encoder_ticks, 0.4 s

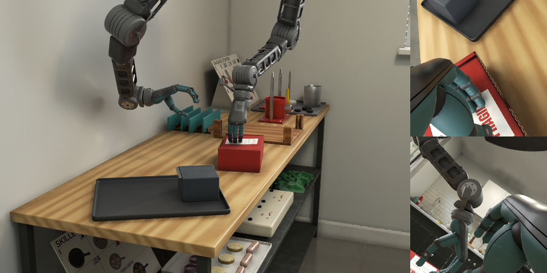R joints -14 45 -113 74 -127 -97 131, -77 -174 205, 62 52 -59, 40 44 81, 50, tips 15 14 124, 21 79 125, 4 79 125, -13 79 122. L joints -23 15 -66 97 -18 -58 24, 20 -54 100, -30 21 -93, -60 72 36, 27, tips 15 -26 124, 21 -68 126, 4 -68 125, -13 -68 122. Torso joints 746. Base. Camera 1414 -1335 589, -75 62 -25, 63 77 1
1888,2561,764,2895,598,940,3539,50,15,14,124,21,79,125,4,79,125,-13,79,122,1785,2217,1293,3149,1845,1389,2319,27,15,-26,124,21,-68,126,4,-68,125,-13,-68,122,746,0,0,2048

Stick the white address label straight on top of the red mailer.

1888,2562,764,2895,598,940,3539,50,15,14,124,21,79,125,4,80,125,-13,79,122,1768,2235,1291,3211,1844,1344,2309,48,15,-14,124,21,-80,126,5,-85,126,-13,-80,122,745,0,0,2048
